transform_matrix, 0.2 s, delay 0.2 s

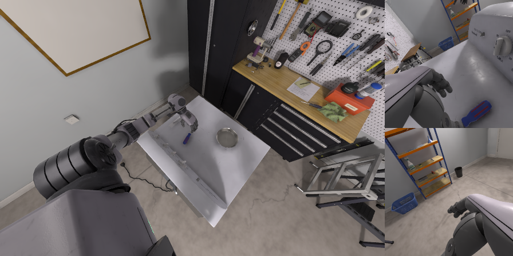R 315 -470 1137, 68 -31 -66, -58 -77 -24, 96, tips 15 -12 123, 26 105 124, 5 106 125, -16 106 122, -40 102 103. L 410 409 1043, -9 -4 -100, -38 92 -1, 57, tips 15 -10 124, 24 -83 125, 5 -83 125, -14 -83 122, -36 -84 109. Base. Head 55 62. Camera 197 53 1827, 27 38 -88, 82 -57 0
right matrix: 0.435 -0.585 0.685 0.315 -0.551 -0.774 -0.311 -0.470 0.712 -0.242 -0.659 1.137; gripper: 0.096; thumb: 0.015 -0.012 0.123; index: 0.026 0.105 0.124; middle: 0.005 0.106 0.125; ring: -0.016 0.106 0.122; little: -0.040 0.102 0.103
left matrix: -0.920 -0.381 -0.087 0.410 -0.379 0.924 -0.043 0.409 0.097 -0.006 -0.995 1.043; gripper: 0.057; thumb: 0.015 -0.010 0.124; index: 0.024 -0.083 0.125; middle: 0.005 -0.083 0.125; ring: -0.014 -0.083 0.122; little: -0.036 -0.084 0.109
base: 0.000 0.000 0.000
head: 0.959 1.083

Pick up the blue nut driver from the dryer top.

right matrix: 0.435 -0.584 0.685 0.315 -0.551 -0.774 -0.310 -0.470 0.712 -0.242 -0.659 1.137
left matrix: -0.876 -0.477 -0.078 0.414 -0.475 0.879 -0.043 0.410 0.090 -0.001 -0.996 1.001; thumb: 0.014 -0.011 0.124; ring: -0.014 -0.083 0.121; little: -0.036 -0.083 0.110
